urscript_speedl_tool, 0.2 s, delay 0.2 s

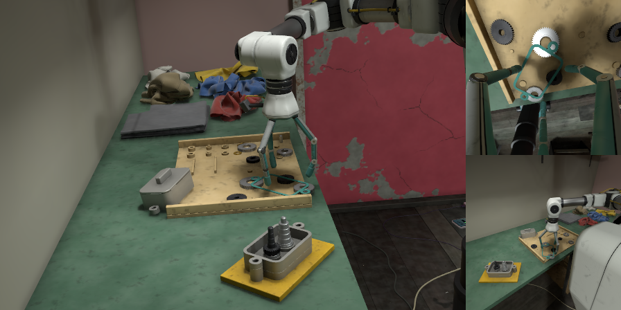R 79 562 1281, 0 100 0, 65 0 76, 106, tips 0 -59 199, 51 30 199, -51 29 199. Base. Camera 608, -3 37 93, 100 8 0

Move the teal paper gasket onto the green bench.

speedl(in_tool([0.003, -0.002, 0.016, 0.00, 0.00, 0.00]), a=5)
rq_move(101)
set_thumb([0.000, 0.000, 0.000])
set_index([0.000, 0.000, 0.000])
set_middle([0.000, 0.000, 0.000])
set_base([0.000, 0.000, 0.00])
